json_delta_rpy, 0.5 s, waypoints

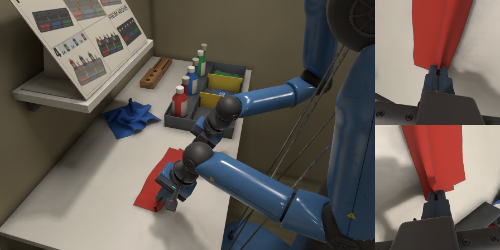R 347 -110 54, 45 -8 -89, 87 -16 46, 3. L 387 113 53, 45 -8 -89, -88 16 -45, 5. Base. Camera 215 583 704, 17 -77 -62, -97 -24 3

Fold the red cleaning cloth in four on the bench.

{"right": {"position": {"x": -33.0, "y": 5.0, "z": -30.0}, "rotation": {"roll": -0.9, "pitch": -4.0, "yaw": 0.0}, "grip": 0.00}, "left": {"position": {"x": -33.9, "y": 6.7, "z": -29.4}, "rotation": {"roll": -0.8, "pitch": -4.3, "yaw": 0.0}, "grip": 0.07}, "base": {"forward": 0.0, "left": -0.2, "turn_left": 0.0}}
